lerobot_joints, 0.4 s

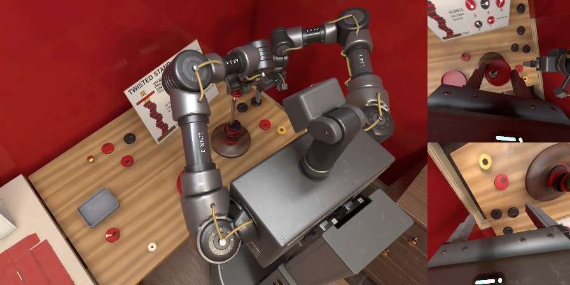R joints 99 44 -113 104 -72 2 150, 505 -330 186, 0 0 -100, 0 100 0, 110. L joints 119 -17 -103 90 -70 4 4, 494 -135 356, 40 -10 -91, -25 -97 0, 54. Torso joints 744. Base. Camera -70 351 1210, 42 -29 -86, -57 -82 -1
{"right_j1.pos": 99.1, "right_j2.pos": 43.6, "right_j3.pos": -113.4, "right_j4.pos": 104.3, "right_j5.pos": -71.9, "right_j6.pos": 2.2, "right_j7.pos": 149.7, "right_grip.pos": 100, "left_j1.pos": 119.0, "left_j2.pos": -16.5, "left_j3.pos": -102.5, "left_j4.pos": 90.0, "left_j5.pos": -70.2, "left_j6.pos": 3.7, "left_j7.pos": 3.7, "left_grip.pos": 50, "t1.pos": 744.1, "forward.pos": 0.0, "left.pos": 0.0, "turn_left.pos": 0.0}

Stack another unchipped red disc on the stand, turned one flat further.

{"right_j1.pos": 99.1, "right_j2.pos": 43.7, "right_j3.pos": -113.4, "right_j4.pos": 104.4, "right_j5.pos": -71.9, "right_j6.pos": 2.2, "right_j7.pos": 149.7, "right_grip.pos": 100, "left_j1.pos": 117.8, "left_j2.pos": -17.2, "left_j3.pos": -103.3, "left_j4.pos": 89.8, "left_j5.pos": -70.0, "left_j6.pos": 2.5, "left_j7.pos": 4.6, "left_grip.pos": 41, "t1.pos": 744.2, "forward.pos": 0.2, "left.pos": 0.0, "turn_left.pos": 0.0}
